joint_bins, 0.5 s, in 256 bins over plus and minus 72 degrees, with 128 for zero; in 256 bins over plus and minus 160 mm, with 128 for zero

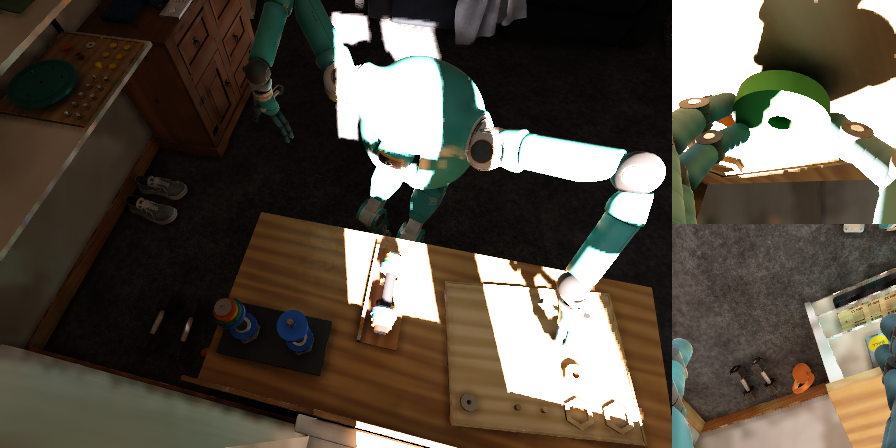R joints 89 146 -78 144 109 -69 -72, 225 -434 190, -1 -1 -100, 0 100 -1, 126, tips 0 -75 146, 12 74 147, -12 74 147. L joints 56 121 -86 110 61 -36 31, 288 687 45, 11 45 -88, -99 11 -7, 54, tips 0 36 145, 12 -39 147, -12 -32 146. Torso joints 403. Base. Camera 835 304 1181, -37 -30 -88, -57 82 -4

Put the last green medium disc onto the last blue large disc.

128 128 128 128 128 128 128 255 128 128 128 128 128 128 128 128 128 137 128 152 139 141 101 114 81 128 128 128 128 128 128 128 128 128 128 128 128 128
